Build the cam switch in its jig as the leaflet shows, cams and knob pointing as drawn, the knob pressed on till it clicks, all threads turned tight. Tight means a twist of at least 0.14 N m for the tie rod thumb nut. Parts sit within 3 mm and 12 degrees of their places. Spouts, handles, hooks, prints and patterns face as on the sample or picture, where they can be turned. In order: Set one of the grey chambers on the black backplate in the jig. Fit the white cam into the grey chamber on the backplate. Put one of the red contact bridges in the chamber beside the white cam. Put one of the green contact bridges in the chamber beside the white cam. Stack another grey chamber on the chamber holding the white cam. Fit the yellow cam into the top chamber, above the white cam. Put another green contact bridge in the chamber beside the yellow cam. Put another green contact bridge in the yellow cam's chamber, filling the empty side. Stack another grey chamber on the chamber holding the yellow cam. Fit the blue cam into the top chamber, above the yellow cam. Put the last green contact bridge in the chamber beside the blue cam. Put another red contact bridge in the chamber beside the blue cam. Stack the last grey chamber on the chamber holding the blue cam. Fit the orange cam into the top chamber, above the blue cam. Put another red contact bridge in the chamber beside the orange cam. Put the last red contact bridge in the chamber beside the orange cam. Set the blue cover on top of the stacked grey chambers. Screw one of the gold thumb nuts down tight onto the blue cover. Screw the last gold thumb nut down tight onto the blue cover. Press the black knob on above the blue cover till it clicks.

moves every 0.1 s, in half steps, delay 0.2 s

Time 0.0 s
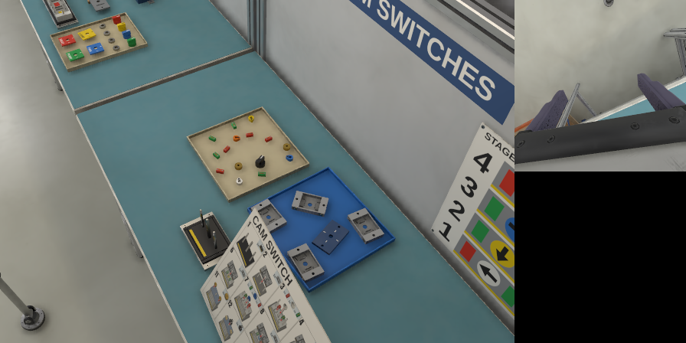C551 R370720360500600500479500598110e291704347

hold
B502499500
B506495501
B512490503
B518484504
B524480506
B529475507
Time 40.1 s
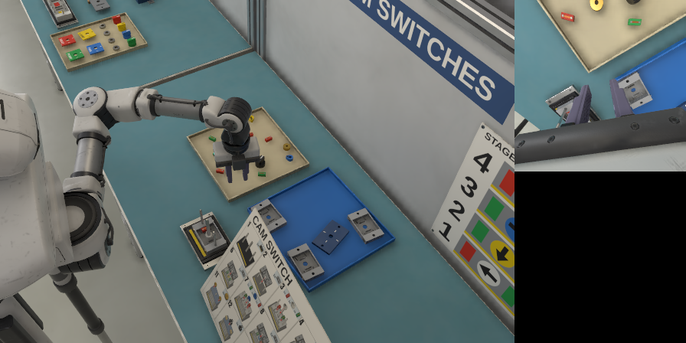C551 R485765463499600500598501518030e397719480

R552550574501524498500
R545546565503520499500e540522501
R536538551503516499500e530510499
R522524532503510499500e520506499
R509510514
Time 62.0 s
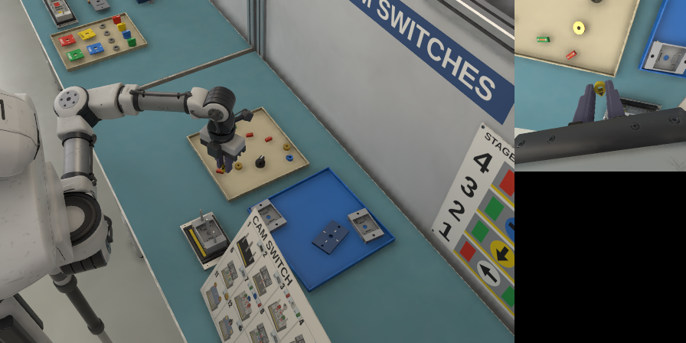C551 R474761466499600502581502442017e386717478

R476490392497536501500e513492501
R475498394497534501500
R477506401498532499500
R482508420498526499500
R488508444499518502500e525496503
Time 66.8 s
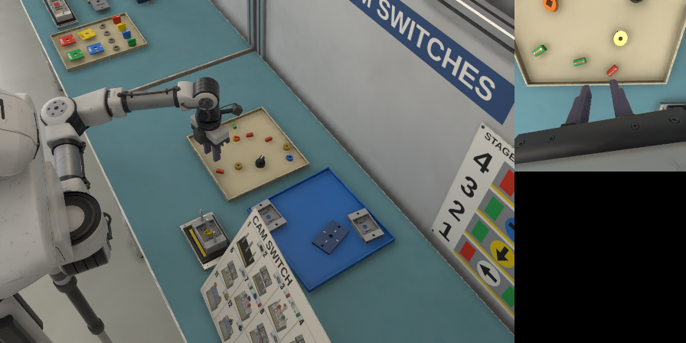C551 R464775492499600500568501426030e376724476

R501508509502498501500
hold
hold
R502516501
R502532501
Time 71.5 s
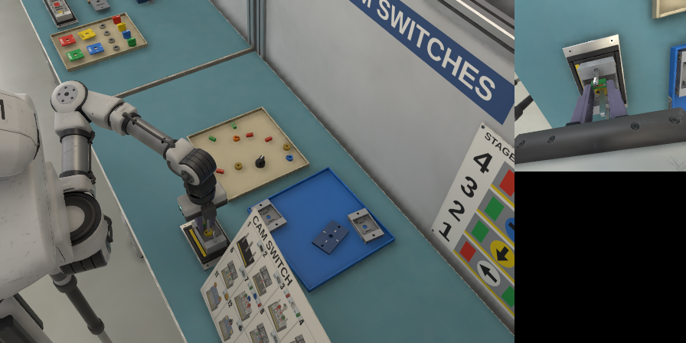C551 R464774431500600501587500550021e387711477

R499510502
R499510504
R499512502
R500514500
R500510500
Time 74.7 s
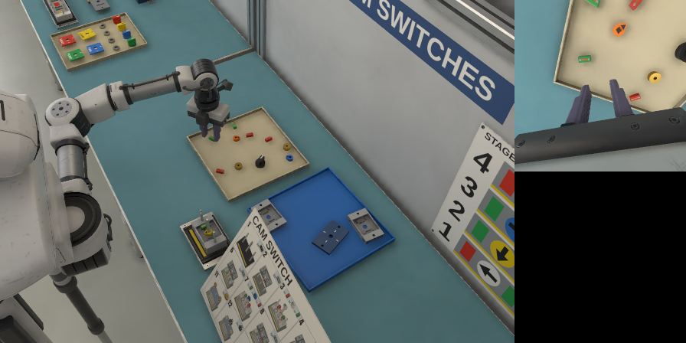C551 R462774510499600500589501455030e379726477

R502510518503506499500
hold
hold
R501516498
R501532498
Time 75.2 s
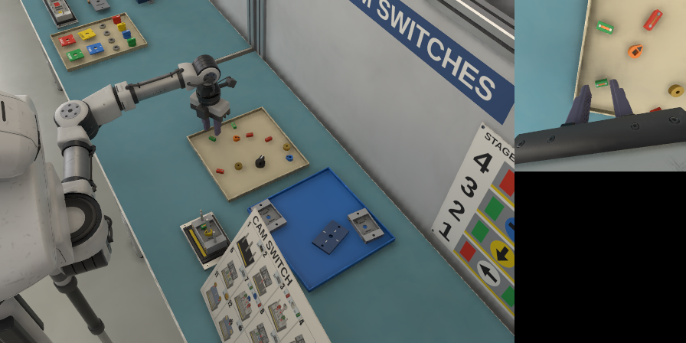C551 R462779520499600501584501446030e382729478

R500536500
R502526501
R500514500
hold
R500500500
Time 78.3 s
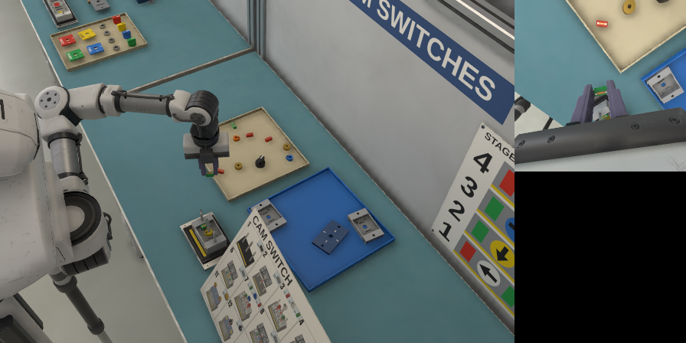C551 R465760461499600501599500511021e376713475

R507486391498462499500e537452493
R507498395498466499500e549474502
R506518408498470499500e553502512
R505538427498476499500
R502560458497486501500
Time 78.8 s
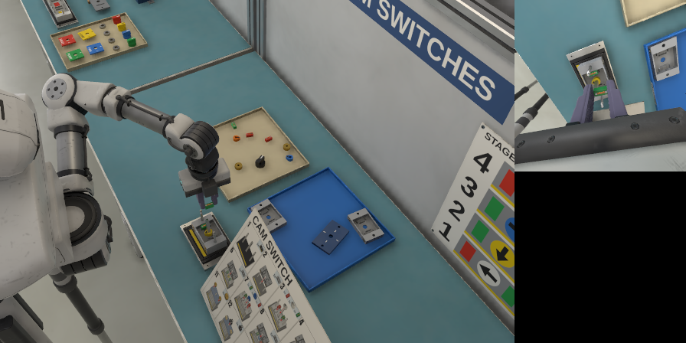C551 R467757433500600502591499542021e385702473

R500570483
R501564498
R502546501501500498500e504514506
R500524500
hold
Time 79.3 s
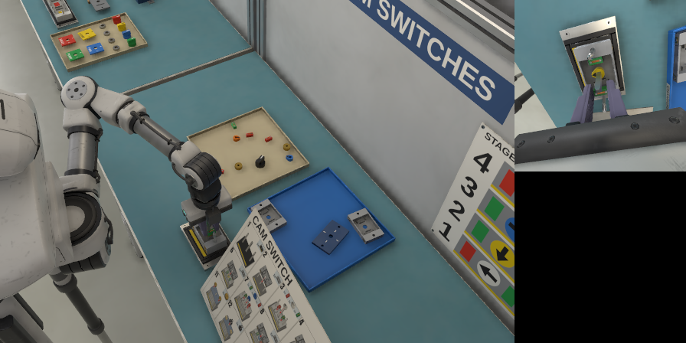C551 R467772425499600500587500550021e394708477

hold
hold
hold
R502506501
R502510501
R501510498
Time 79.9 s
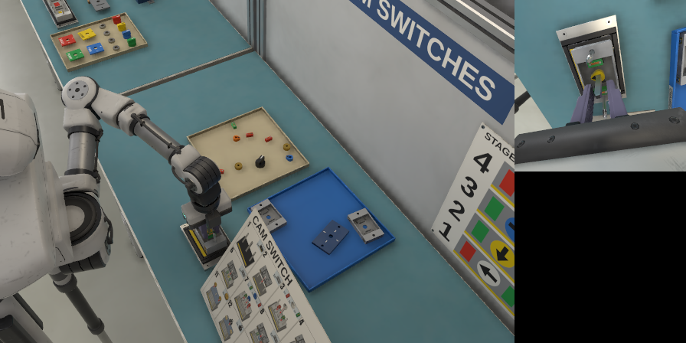C551 R467774425500600501587499550021e394708477

R501510496
R501512498
R500514500
R500510500
hold
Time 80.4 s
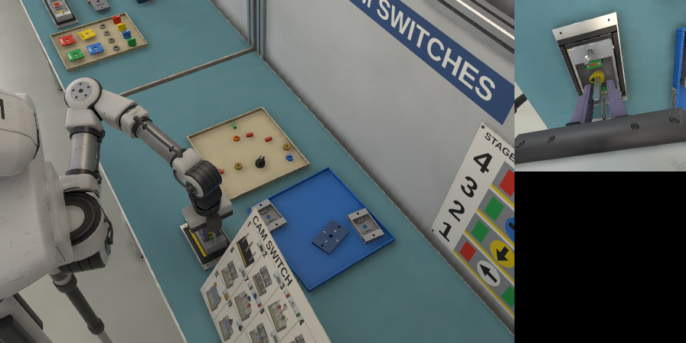C551 R467777425500600501587500550021e395709477

hold
R500500500500500500510
R500500500500500500504
R500498500
R500478500
R500452500
R500424500e487466489
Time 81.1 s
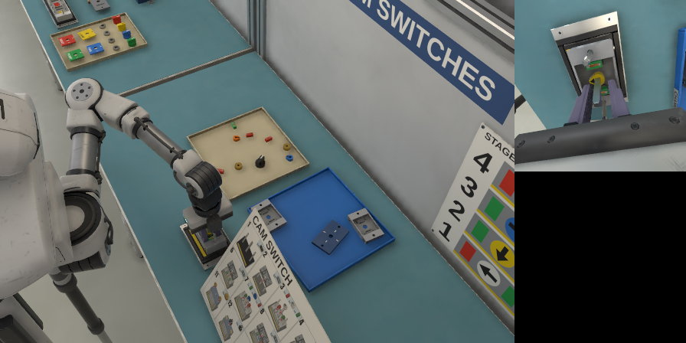C551 R467778425500600501587500550030e395710477

R504412501500498500500e489458485
R531422510500486500500e515466489
R558446521500474500540e548498504
R581476530499466502540e565508509
R587498534499462502540e568498501
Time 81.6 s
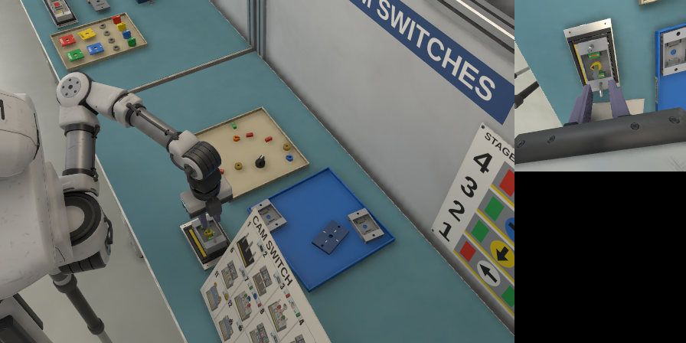C551 R470760425501600501585499553025e394702475

R591510542500460500540e563494497
R591514547501460498540e560496496
R590518549501460498540e561500494
R591522547501460498533e564502491
R593522537501460498500e572506487
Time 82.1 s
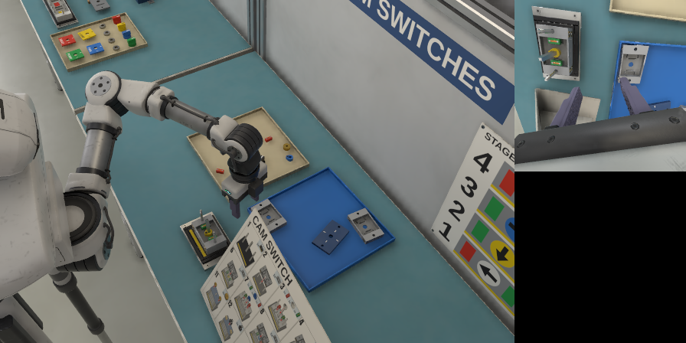C551 R492758435500600500562500578067e411703475

R594522524501460498500e578506483
R596522512501460498500e583508479
R597522506503460499500e585512475
R596524501503460499500e587514470
R598524498501460498500e585516465
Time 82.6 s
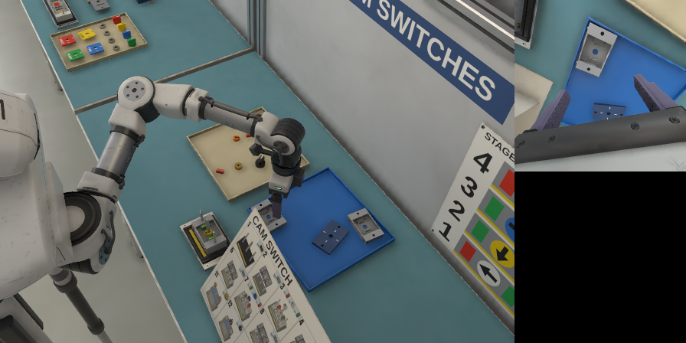C551 R516764444500600500530500595100e431704472

R598524496501460498500e584522460
R598524496500458500500e585526454
R598524496500458500500e586524446
R598524496501460498500e586528439
R597528489503462499500e584532430
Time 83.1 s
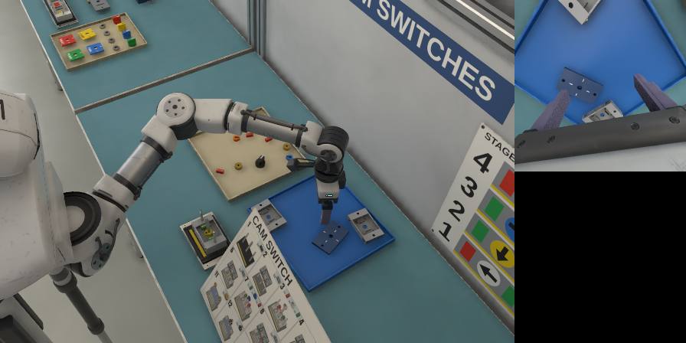C551 R542769443500600501494499600100e454709462

R593532483503462499500e580536422
R575534478501470498500e569532428
R554530478501478498500e548528444
R529516488
R510506495
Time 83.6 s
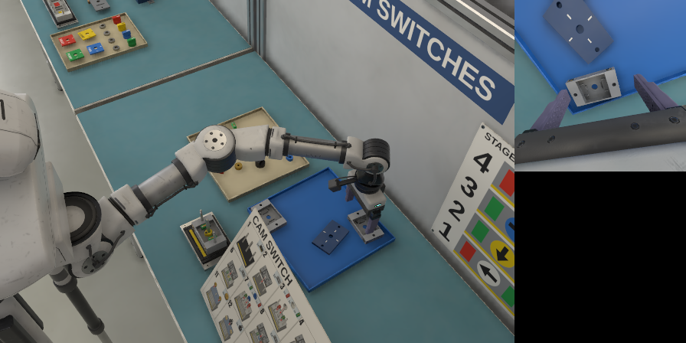C551 R565776440500600501461499592100e475718443

hold
hold
R502512501
R502524501
R500528500
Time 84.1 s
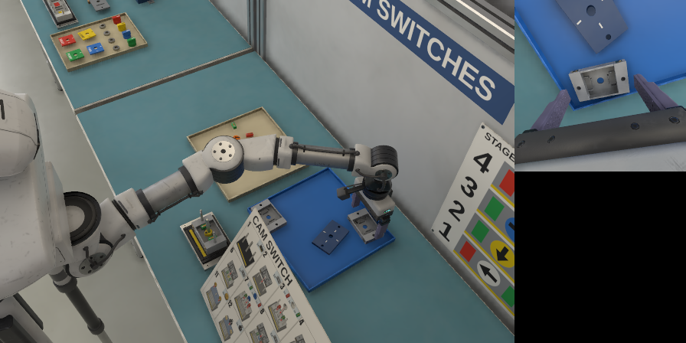C551 R569778438500600501457499590100e478720439

R500524500
R500520500
R500516500
R500510500
hold
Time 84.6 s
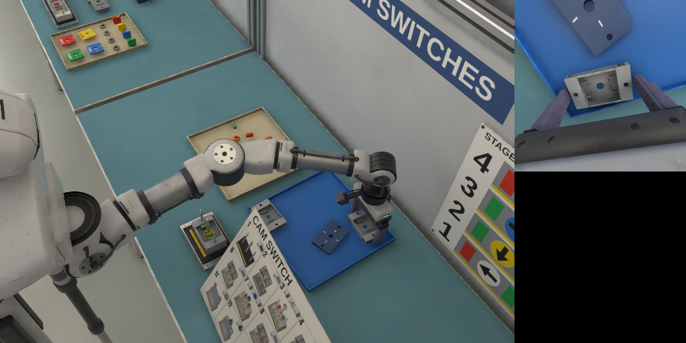C551 R569784438501600501457499590100e479723440

hold
R500500500500500500488
hold
hold
hold
hold
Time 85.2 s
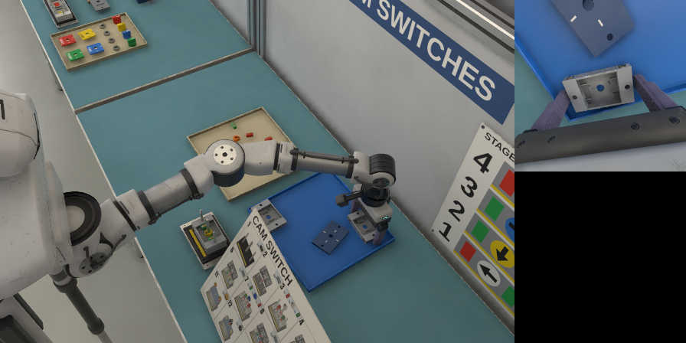C551 R569786438501600501457499590097e479724440

hold
R500500500500500500495
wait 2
R500482500
R496462500
R476440501
R450432502e453444548
R421442505500498500500e427440570
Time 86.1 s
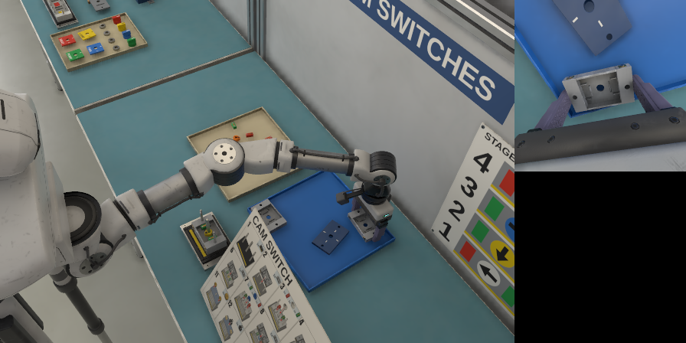C551 R569782438501600501457499590091e478722440

R400462503e411450579
R389474504499496502500e403460576
R387476503e404458563
R387476503497498501500e404474559
R387476503497498501500e403492556
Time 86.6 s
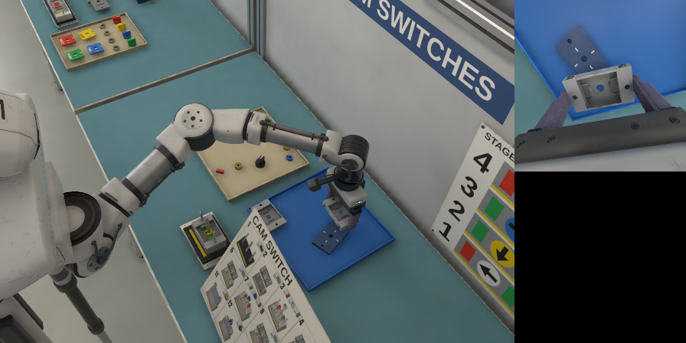C551 R548770439501600502455499590091e459709457

R388476501
R387476498499498502500e407498541
R389476493499496502500e408508537
R389476486
R390478478499498502500
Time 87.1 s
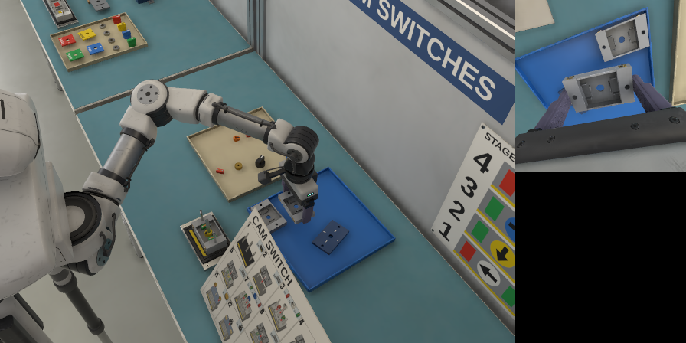C551 R519764439501600501454499589091e434705471

R391482472499498502500
R391492470499496502500e411488508
R390500474e408492505
R391504476e407500502
R397506479497498501500e408508498
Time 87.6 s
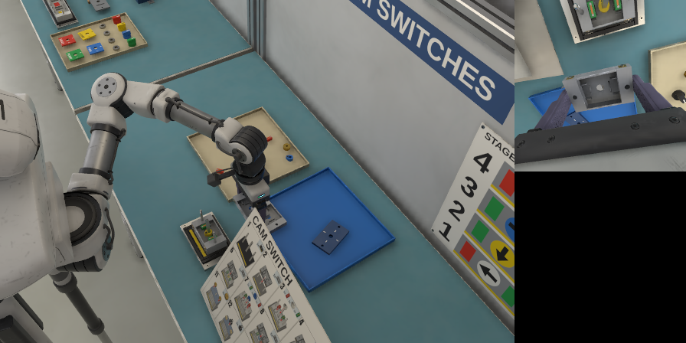C551 R493759434501600501452499588091e410703475

R419508483
R442506488
R470502495500498500500
hold
R500500500500500500500
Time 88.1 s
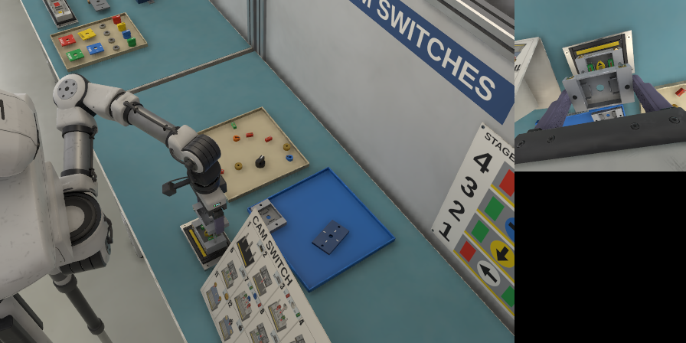C551 R467761428501600501450500587091e390705475

hold
hold
R500504500
R501510498
R501514498
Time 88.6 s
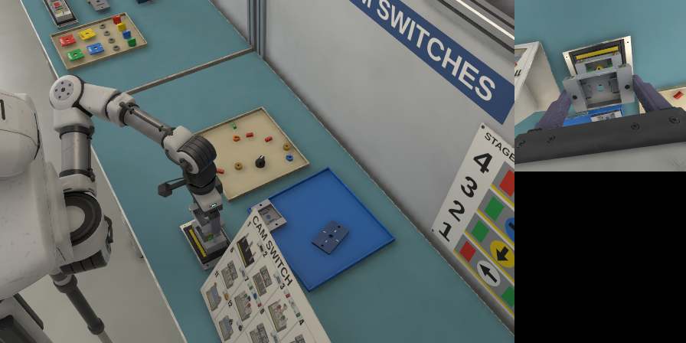C551 R466761428501600501450500587091e388705475

R500518500
R498530499
R500542500
R500548500e504516506
R500546500e502514505
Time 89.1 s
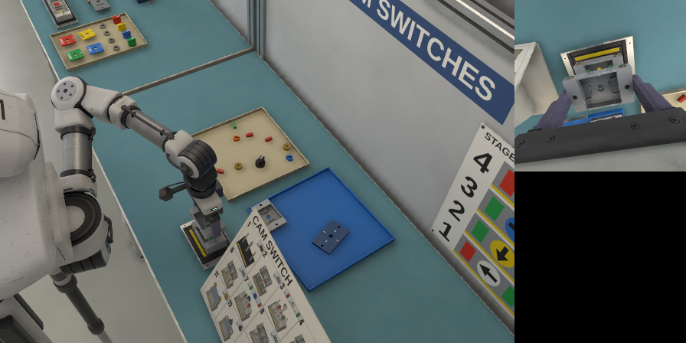C551 R466766428501600501450500586091e389707476

R500536500e500510504
R500522500
R500508500
hold
R500502500
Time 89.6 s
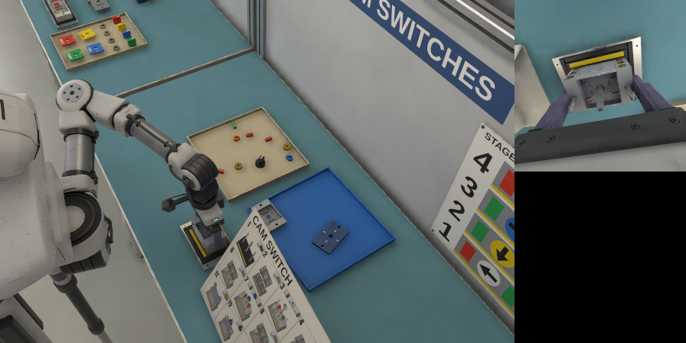C551 R466776428501600501450500587091e390711477

hold
R500502500498502499510
R500502500498502499508
hold
hold
R500496500
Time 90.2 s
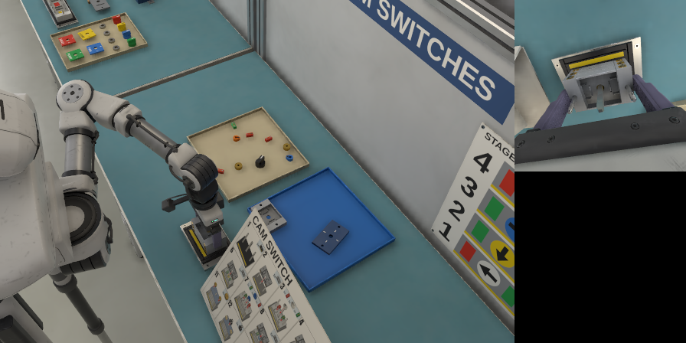C551 R466776428501600500451500587100e390711477

R500480500
R500460500502498501500
R500436500
R503422503
R520430525499510502500e502478494
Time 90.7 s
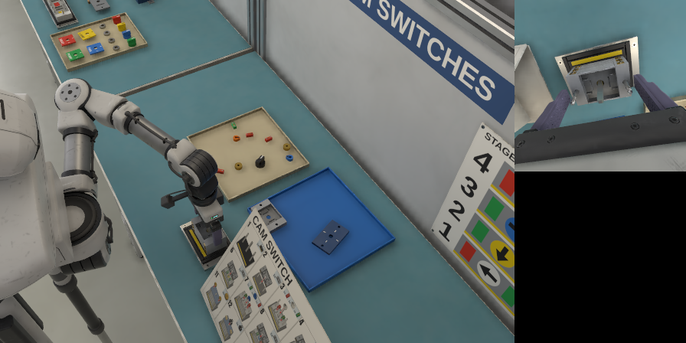C551 R466770428501600501450499587099e389709477

R540450550499520502460e517492500
R556478570500528500460e527514508
R563500581500532500460e532526512
R566514584500532500500e538530513
R568520585501532498460e539528511
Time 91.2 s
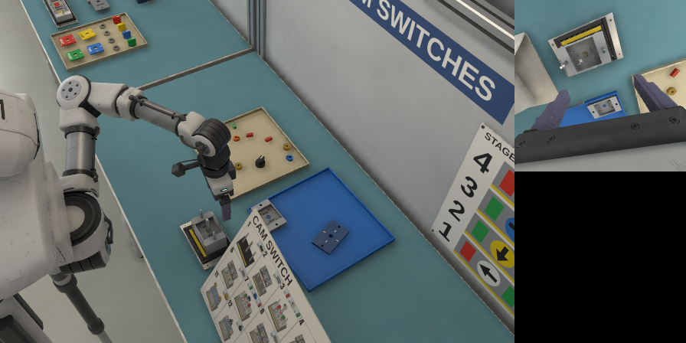C551 R475757439500600500464500593092e392706476

R567526582503532499460
R567528582503532499467
R567530582503532499500
R566530584501532498500e551522503
R567530582500532500500
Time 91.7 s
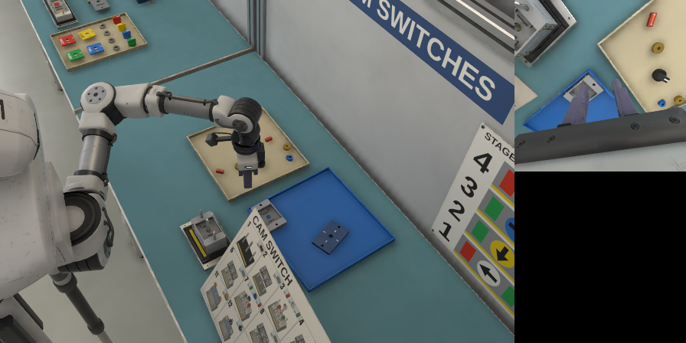C551 R492763461500600500492500600029e403714479

R568530583503532499500
R568530583503532499500
R567532582501532498500e566516492
R564534579501530498500
R561536575503528499500
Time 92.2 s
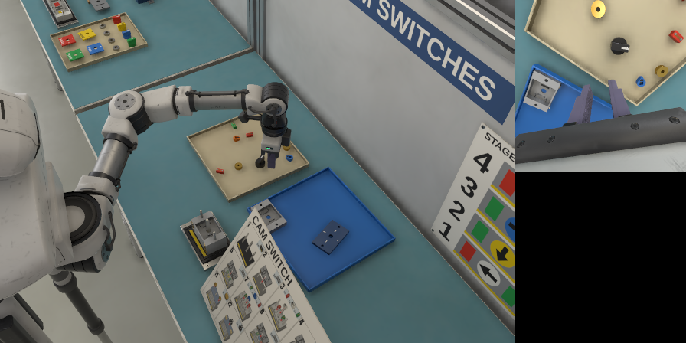C551 R507770481499600500518500598026e418721479

R547536560503522499500
R533530541503516499500
R517518522
R508506507503504499500
hold
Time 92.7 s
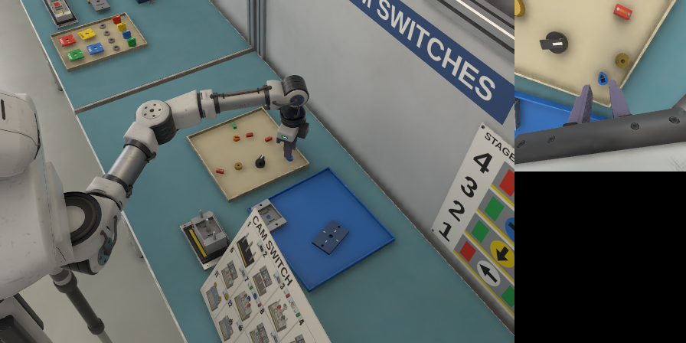C551 R520778498499600500539500592026e433726476

hold
R500506500500506500500
R498514499500512500500
R498520499500516500500
R498522499500516500500
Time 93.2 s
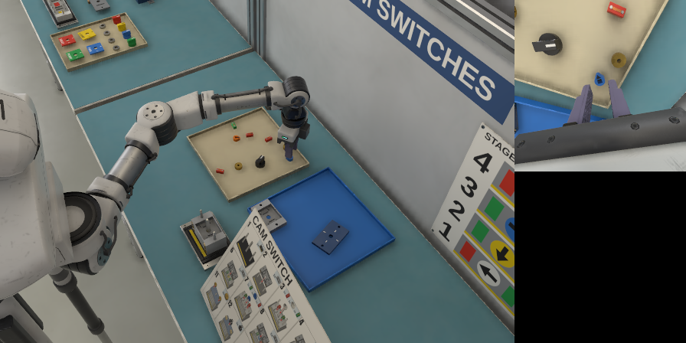C551 R521780499499600501544499590026e434727475

R498524499500512500500
R500522500e496504500
R500514500
hold
hold
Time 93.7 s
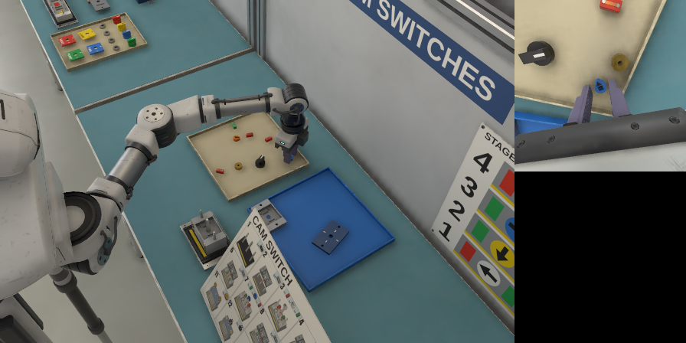C551 R521785498500600501552499585026e433730476

R500500500500500500487
hold
hold
hold
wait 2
R500500500500500500496
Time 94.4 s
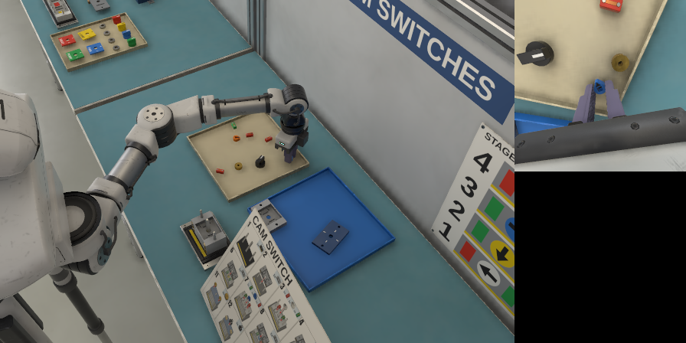C551 R521786498500600501552499585017e433730476

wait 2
R500482500
R497462497500496500500
R486442481500482500500
R472436463498464499500
R454444441498442499500e445466513
R439462426500426500500e432470514
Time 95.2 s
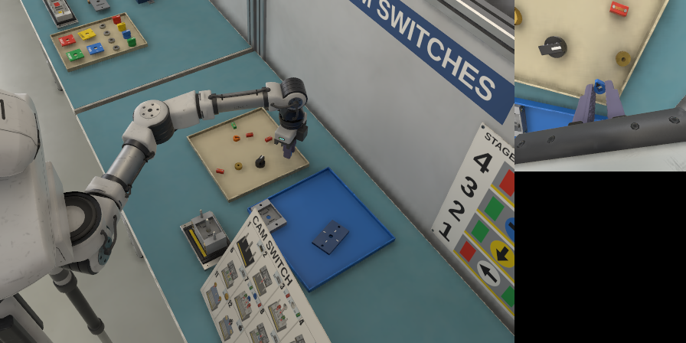C551 R519777496500600501545499590017e432726476

R433472418499418502500e425474511
R432474415497416501500e432478508
R432476415497416501500e437472503
R432476415497414501500e440470500
R432476415497414501500e446466496
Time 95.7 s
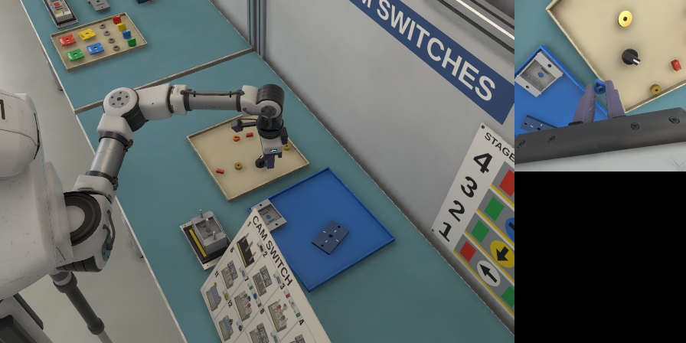C551 R505768478500600502485498599017e415719479

R433476413498416499500e447462492
R433476413498416499500e449458488
R432476415497414501500e450454485
R432480415497414501500
R432486415497414501500e461482489
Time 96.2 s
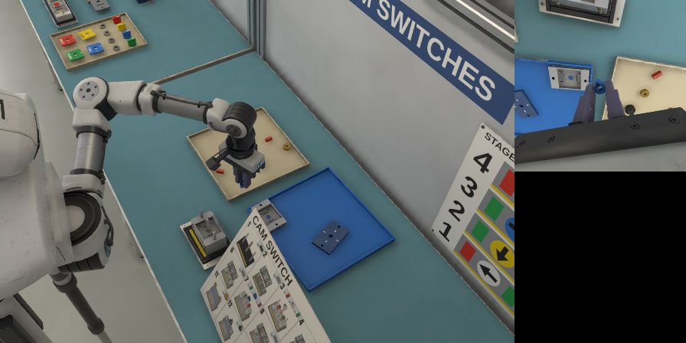C551 R488762456501600502421499561017e400709478

R434496416498416499500e462488492
R438506422498422499500e472494493
R450508437497438501500e483506500
R464508454497456501500e491508501
R484504476497476501500
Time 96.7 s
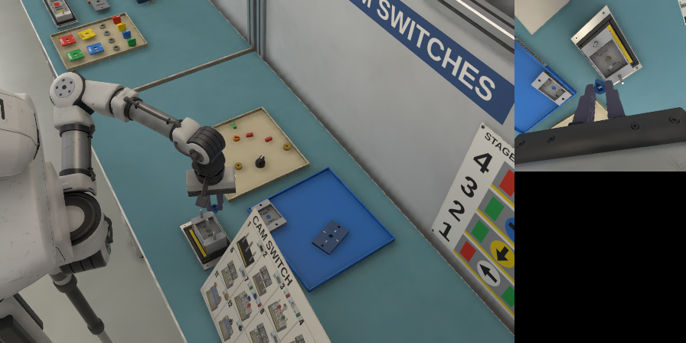C551 R470759434501600502401501490017e390702474

R495502491
R500500500500498500500
hold
hold
R500504500
R500510500500502500500
